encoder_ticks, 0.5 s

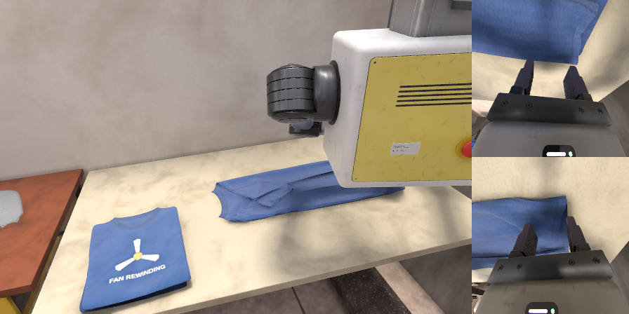R joints 78 24 -113 78 84 -59 -138, 564 -138 67, 2 1 -100, 27 -96 0, 53. L joints 59 -8 -98 82 60 -83 110, 351 -172 68, -1 0 -100, 27 -96 -1, 54. Torso joints 431. Base. Camera -579 308 688, 87 7 -49, 5 -100 -6
2936,2321,760,2934,2999,1371,481,53,2716,1955,932,2982,2735,1100,3296,54,431,0,0,2048

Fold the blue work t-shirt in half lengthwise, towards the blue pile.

2932,2303,767,2895,3020,1354,453,53,2715,1934,933,2952,2729,1103,3288,54,431,0,0,2048
